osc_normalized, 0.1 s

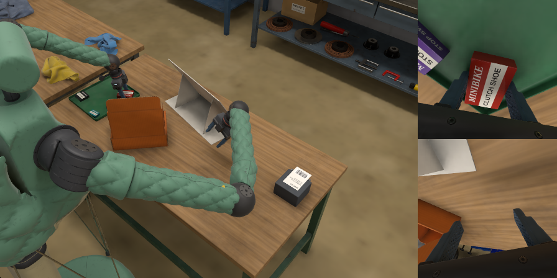R 776 -172 895, -29 42 -86, -19 -91 -38, 80. L 777 480 802, 12 -17 -98, 82 58 0, 55. Base. Camera -254 -1037 2251, 53 46 -71, 66 -75 1

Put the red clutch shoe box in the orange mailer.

[0.000, 0.000, 0.000, 0.000, 0.000, 0.000, -0.45, -0.019, -0.014, 0.083, -0.001, 0.002, -0.028, 0.16, 0.000, 0.000, 0.000]
